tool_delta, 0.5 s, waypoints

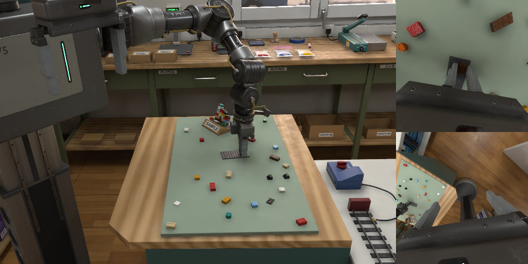R -178 182 556, 0 100 0, -70 0 -72, 110. L 133 656 1107, 0 100 0, 13 0 -99, 22. Base. Camera 1545, -2 46 89, 100 3 0

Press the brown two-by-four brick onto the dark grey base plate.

R500500500 L501501485500500501506 B500500500
